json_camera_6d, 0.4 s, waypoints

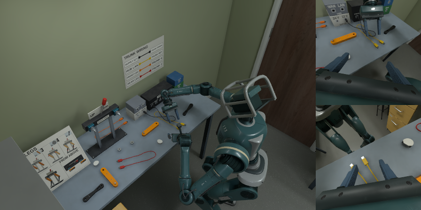R 120 109 1842, 34 93 9, -87 35 -34, 61. L 131 197 1650, -12 -7 99, 99 0 12, 110. Base. Camera 1443, -1 -71 -70
{"right": {"position": [0.120, 0.109, 1.842], "rotation": [0.349, -0.034, -0.936, -0.872, 0.355, -0.338], "gripper": 0.061}, "left": {"position": [0.131, 0.197, 1.650], "rotation": [0.004, -0.998, -0.070, 0.993, -0.005, 0.116], "gripper": 0.110}, "base": [0.000, 0.000, 0.000]}

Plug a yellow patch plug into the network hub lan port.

{"right": {"position": [0.138, 0.133, 1.847], "rotation": [0.566, -0.155, -0.810, -0.627, 0.557, -0.544], "gripper": 0.061}, "left": {"position": [0.131, 0.197, 1.650], "rotation": [0.003, -0.998, -0.070, 0.993, -0.005, 0.116], "gripper": 0.110}, "base": [0.000, 0.000, 0.000]}
